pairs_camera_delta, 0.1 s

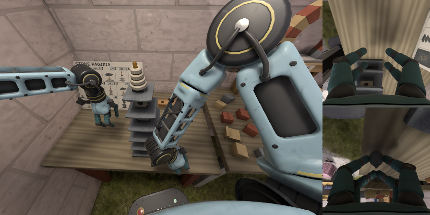R 91 234 479, 45 51 73, -26 -71 65, 23, tips 19 -20 130, 19 20 131, -19 6 125, -19 -5 126. L -233 56 497, 0 68 73, 4 -73 68, 40, tips 18 28 131, 19 -28 131, -19 -28 131, -19 28 131. Base. Camera 1252, 0 -68 -73

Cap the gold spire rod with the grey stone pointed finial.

R: position x=+0 y=-38 z=-42 rotation rx=+0.0 ry=+0.1 rz=+0.0 grip=-15 thumb thumb_x=+0 thumb_y=+19 thumb_z=-7 index index_x=+0 index_y=-30 index_z=-14 middle middle_x=+0 middle_y=-12 middle_z=-7 ring ring_x=+0 ring_y=+12 ring_z=-6 | L: position x=+0 y=+0 z=+0 thumb thumb_x=+0 thumb_y=+1 thumb_z=+0 index index_x=+0 index_y=+0 index_z=+0 middle middle_x=+0 middle_y=+0 middle_z=+0 ring ring_x=+0 ring_y=+0 ring_z=+0 | base forward=+0 left=+0 turn_left=+0.0
